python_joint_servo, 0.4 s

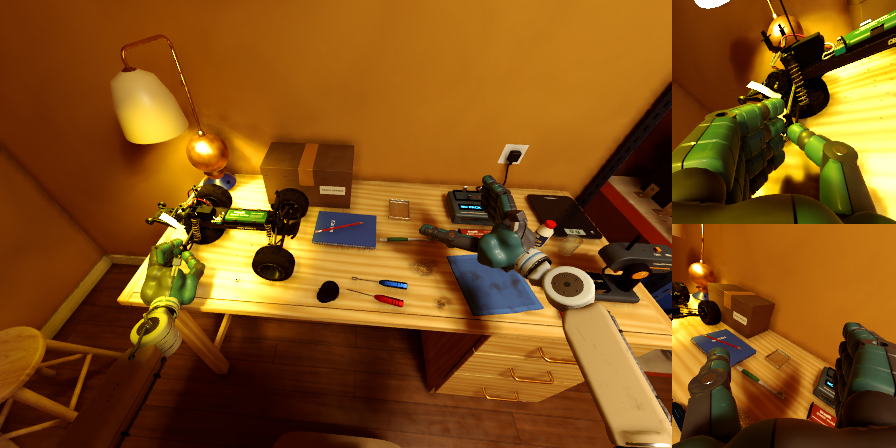R joints 3 28 100 81 -29 22, 627 -261 223, 87 48 -13, 49 -82 28, 156, tips 0 -96 181, 43 93 184, 14 93 184, -14 93 184, -43 93 184. L joints -11 21 91 -60 -19 146, 541 495 70, 91 37 -21, 24 -85 -47, 3, tips 0 19 182, 43 -10 181, 14 -10 181, -14 -10 181, -43 -10 181. Torso joints 544. Camera 100 8 695, 70 6 -71, 8 -100 0
right.servo_j([0.047, 0.480, 1.748, 1.408, -0.513, 0.382])
right.gripper.move(0.156)
right.move_thumb(0.000, -0.096, 0.181)
right.move_index(0.043, 0.093, 0.184)
right.move_middle(0.014, 0.093, 0.184)
right.move_ring(-0.014, 0.093, 0.184)
right.move_little(-0.043, 0.093, 0.184)
left.servo_j([-0.184, 0.371, 1.595, -1.048, -0.337, 2.555])
left.gripper.move(0.003)
left.move_thumb(0.000, 0.019, 0.182)
left.move_index(0.043, -0.010, 0.181)
left.move_middle(0.014, -0.010, 0.181)
left.move_ring(-0.014, -0.010, 0.181)
left.move_little(-0.043, -0.010, 0.181)
torso.move(0.544)

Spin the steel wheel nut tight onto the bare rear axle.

left.servo_j([-0.184, 0.372, 1.610, -1.016, -0.348, 2.524])
left.gripper.move(0.000)
left.move_thumb(0.000, 0.011, 0.179)
left.move_index(0.043, -0.003, 0.178)
left.move_middle(0.014, -0.003, 0.178)
left.move_ring(-0.014, -0.003, 0.178)
left.move_little(-0.043, -0.003, 0.178)
